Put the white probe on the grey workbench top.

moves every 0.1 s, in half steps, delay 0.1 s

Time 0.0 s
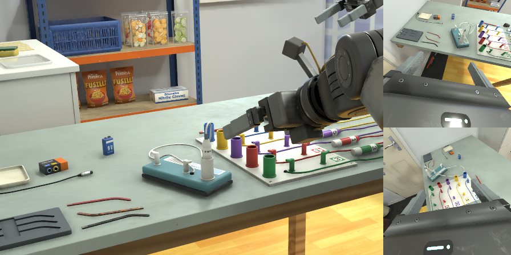C517 R588539603414546476475503597110e699541624 L526564459450549571585514551110e571558357

hold
L498502510498498499500
L494508525498498496500
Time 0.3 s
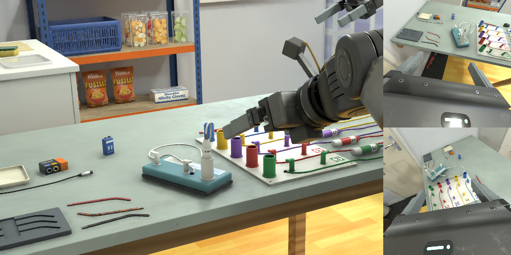C517 R588539603414546476475503597110e699541624 L526564459450549571585514551110e571558357

L488516555494494491500
L483524583490492486500e432476597
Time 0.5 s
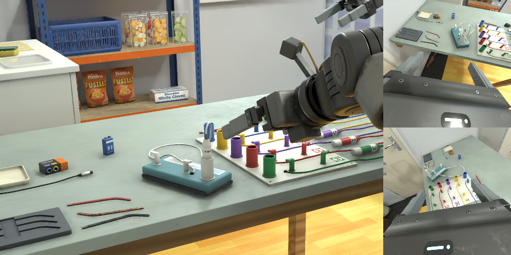C517 R588539603414546476475503597110e699541624 L526565462450551570585513552110e569558359

L480526606487490484500e419446612
L478528612485488482460e422430619
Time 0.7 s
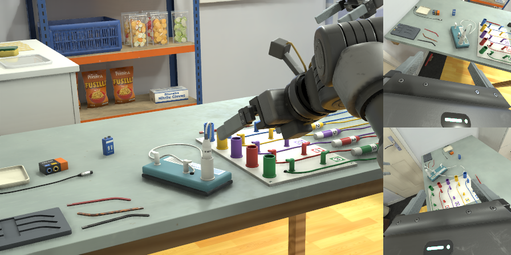C517 R588539603414546476475503597110e699541624 L524567469450554568584511553110e563557368

L479526610487488481460e434424620
L479526610487486481460e446432630
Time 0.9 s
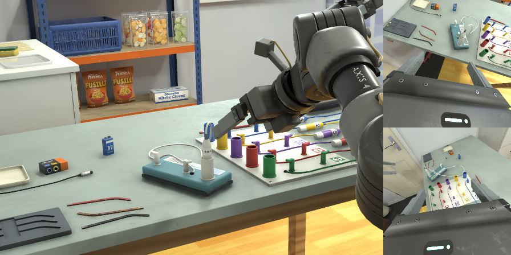C517 R588539604414546476475503597110e699540624 L522570479451560563583509556104e555551379

L481524608487486481460e459432632
L479526610485488482500e473440637
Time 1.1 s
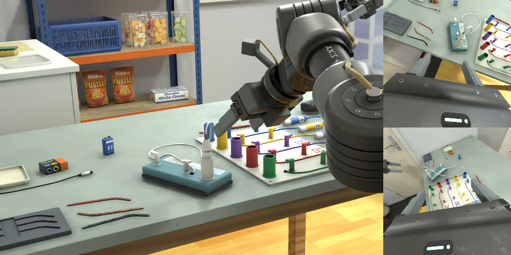C517 R588539603414546476475503597110e699540624 L520573493453567557580505560068e550544391

L478528612485488482500e484450638
L479534610488488482500
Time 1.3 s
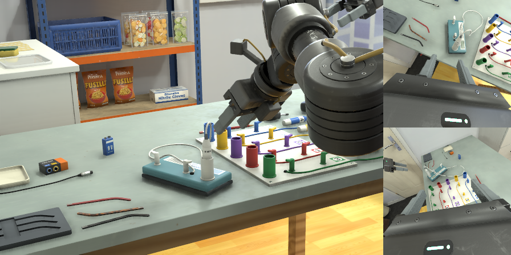C517 R588539603414546476475503597110e699540624 L517575503455572552578503563050e547538404

L479538600490488483500
L479542590490490486500
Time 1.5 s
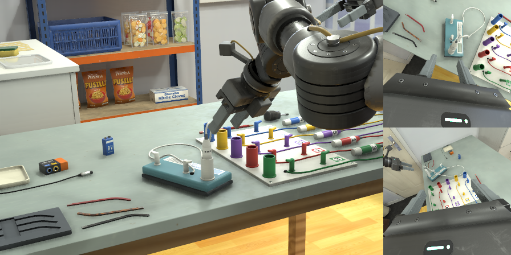C517 R588539604414546476475503597110e699541624 L515579514457577547575501566050e546535418

L481536565
L488526538498498496500
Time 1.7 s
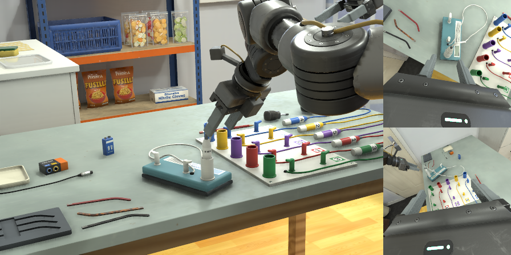C517 R588539604414546476475503597110e699541624 L514582520459580544574500567050e548534429

L494514513
hold
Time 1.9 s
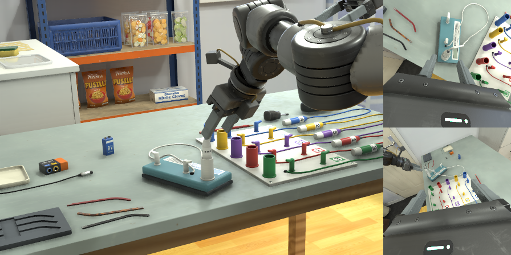C517 R588539604414546476475503597110e699541624 L512585525460581543573500568050e549534435

hold
hold
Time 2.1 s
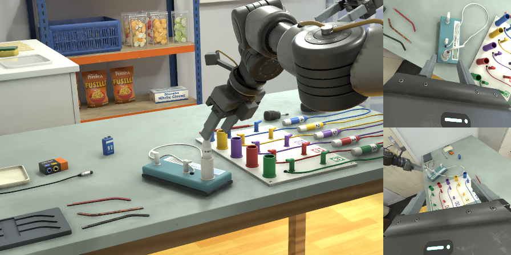C517 R588539603414546476475503597110e699541624 L512585525460581543573500568050e549534435

L499502502500500500490
L493516507
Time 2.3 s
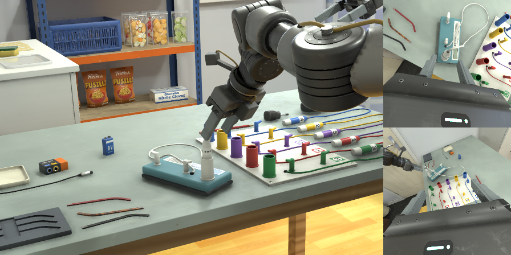C517 R588539604414546476475503597110e699541624 L512585525460581543573500568050e549534435

L487530515
L480544522
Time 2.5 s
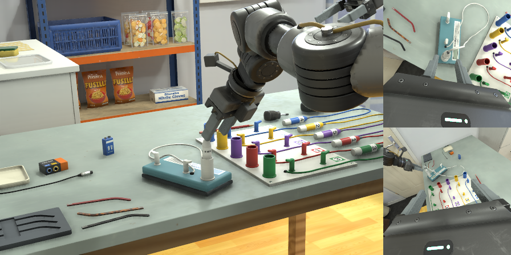C517 R588539604414546476475503597110e699541624 L511586526460581543573500568040e549534436

L478544524502500501500
L482536519
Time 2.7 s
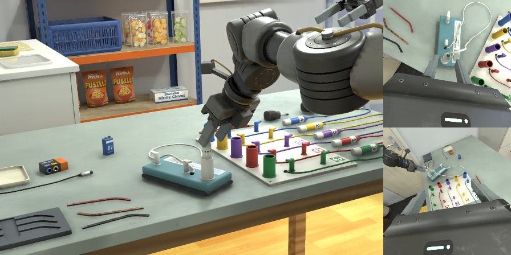C517 R588539603414546476475503597110e699541624 L509591528460581543573500568040e550536438

L489524512
L495510507
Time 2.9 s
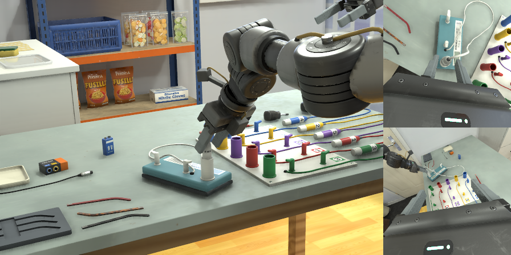C517 R588539604414546476475503597110e699541624 L507595530460581543573500568040e551538440

hold
hold
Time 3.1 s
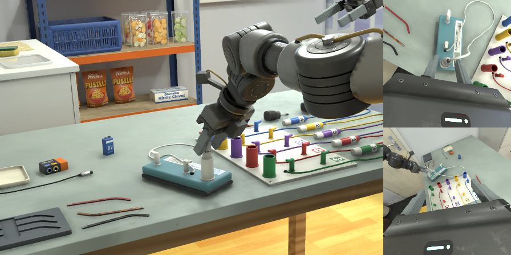C517 R588539603414546476475503597110e699541624 L507596531460581543573500568040e552538441

L500500500500500500477
hold
hold
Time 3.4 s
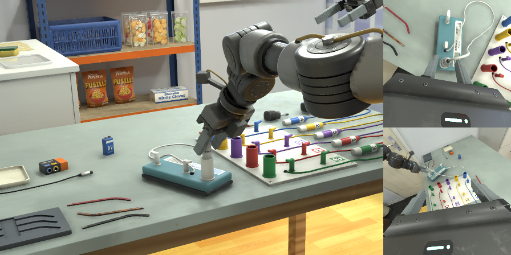C517 R588539604414546476475503597110e699541624 L507596531460581543573500568040e552538441

hold
L501498498
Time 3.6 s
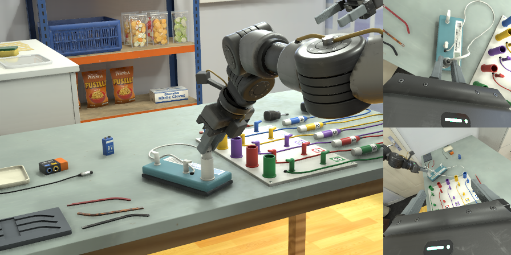C517 R588539604414546476475503597110e699541624 L507596531460581543573500568019e552538441

L501488498
L500474500
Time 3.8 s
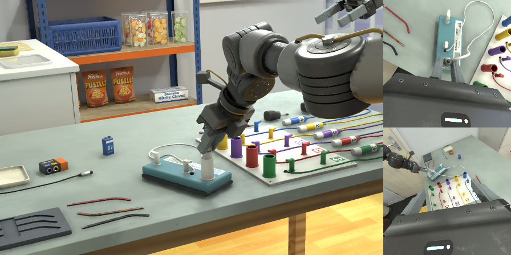C517 R588539604414546476475503597110e699541624 L507596531460581543573500568019e552538441

L498454499
L500442500
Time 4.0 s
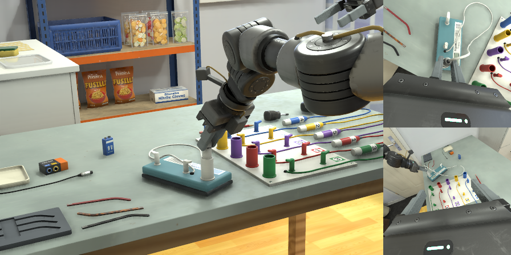C517 R588539604414546476475503597110e699541624 L507593531460581543573500568019e552537441

L501440498
L500448500
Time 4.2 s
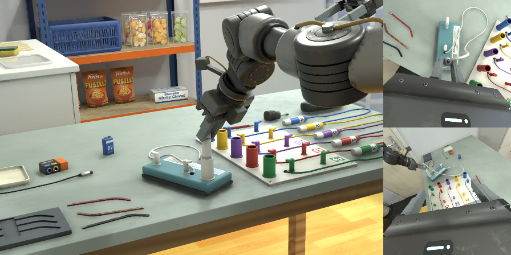C517 R588539604414546476475503597110e699541624 L507587531460581543573500568019e551534441

L500470500
L500488500
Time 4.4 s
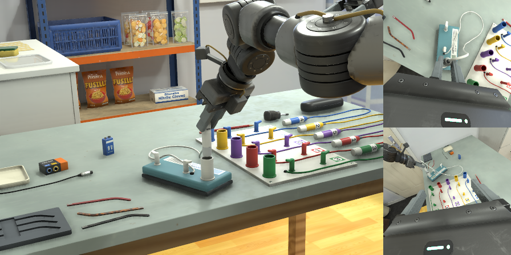C517 R588539604414546476475503597110e699541624 L507582531460581543573500568019e551531441

hold
hold
L490498483497498498500
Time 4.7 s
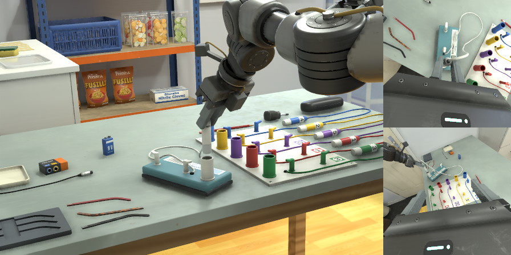C517 R588539604414546476475503597110e699541624 L507582531460581543573500568019e551530442

L478500465495494494500
L463512438492490490500
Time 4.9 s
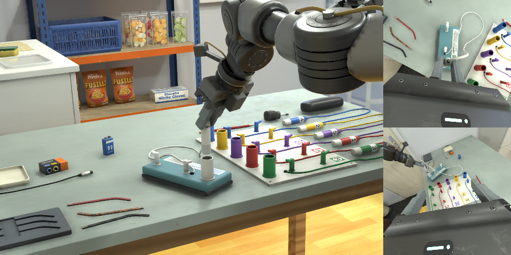C517 R588539604414546476475503597110e699541624 L506582529460582542573500569019e551530442

L456534420489486488500
L456562423486482485500
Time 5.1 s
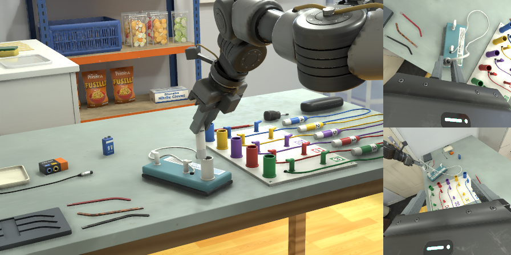C517 R588539604414546476475503597110e699541624 L502583523462584538570499571019e550529440

L466586440484482484500
L478592465488486486500
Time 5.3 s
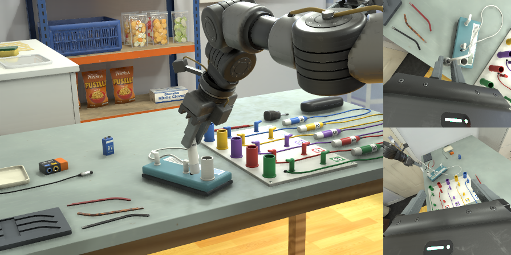C517 R588539603414546476475503597110e699541624 L498590515464588532566499576019e550529438

L484578489491490491500
L477552508497494500500
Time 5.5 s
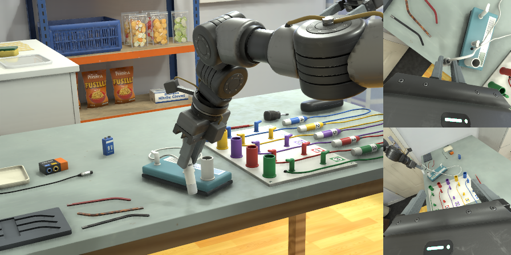C517 R588539604414546476475503597110e699541624 L496599513467590527562499578019e551532442

L467528523506496509500
L458522532511498515500
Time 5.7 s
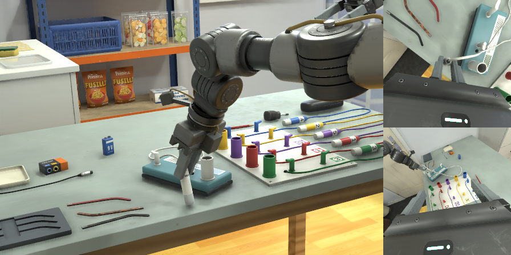C517 R588539604414546476475503597110e699541624 L494603514466590526561500579019e553534446

L453526536515500520500
L454540534517500521500
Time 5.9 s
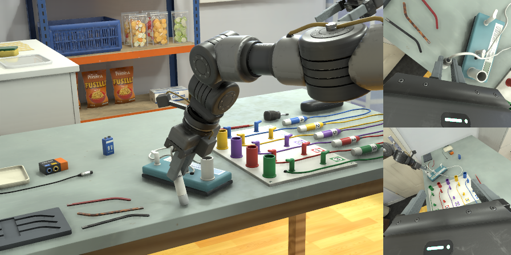C517 R588539603414546476475503597110e699541624 L490605517461587530560500580019e554535449

L458552529517500521500
L468554524515500520500
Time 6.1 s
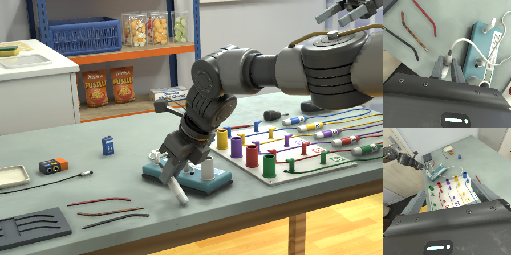C517 R589539604414546476475503597110e699541624 L486607519457584533560500580019e556538450

L479548517512500518500
L489534509510500514500
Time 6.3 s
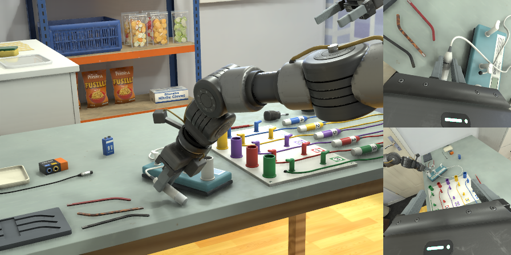C517 R588539604414546476475503597110e699541624 L482614522450578538560500580019e557543451

L495520504
hold
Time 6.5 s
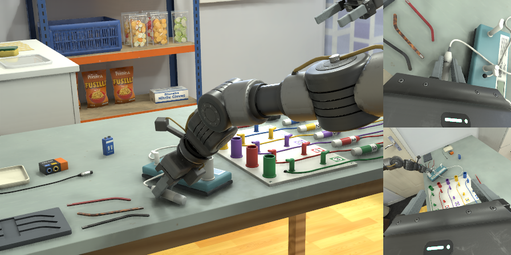C517 R588539604414546476475503597110e699541624 L482617523447575540560500580019e558547451

L499504502502500501500
hold
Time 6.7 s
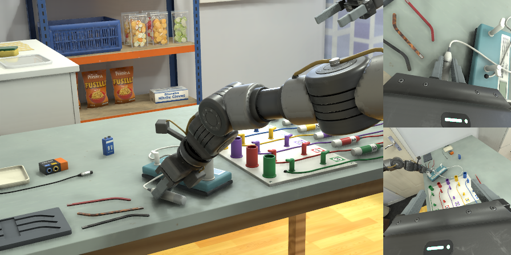C517 R588539603414546476475503597110e699541624 L481617523447575540560500580019e558548450

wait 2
L500500500500500500521
hold
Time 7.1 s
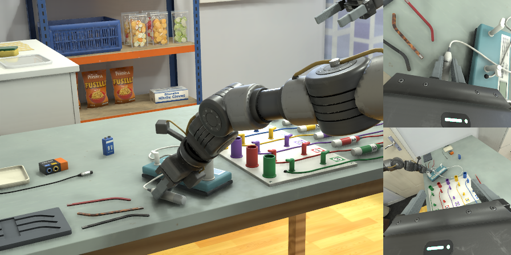C517 R588539604414546476475503597110e699541624 L481617523447575540560500580019e558548450

hold
L500500500
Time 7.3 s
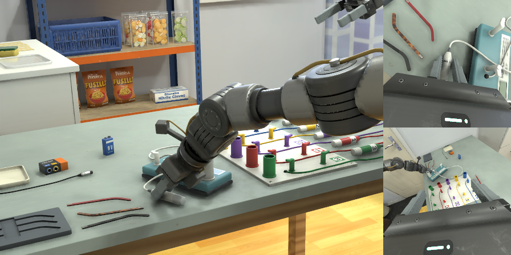C517 R588539604414546476475503597110e699541624 L481617523447575540560500580032e558548450

hold
hold
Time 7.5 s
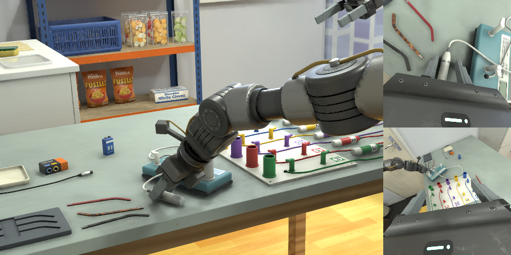C517 R588539604414546476475503597110e699541624 L481617523447575540560500580040e558548450

L504488498
L510466492
L519436484
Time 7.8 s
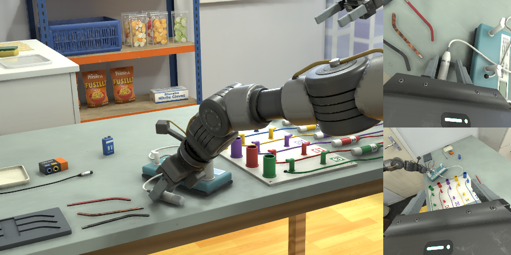C517 R588539604414546476475503597110e699541624 L482617523447575540560500580040e558548449

L526412477
L529402476
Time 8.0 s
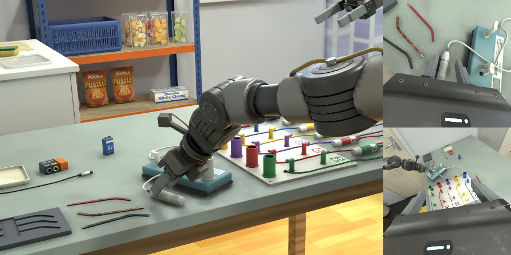C517 R588539604414546476475503597110e699541624 L483612522447575540560500580040e555546443

L527410479
L519436484
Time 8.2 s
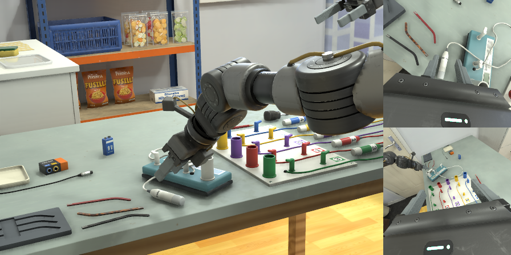C517 R588539603414546476475503597110e699541624 L486602520447574540560500580040e551542436

L509466491500500500500
hold
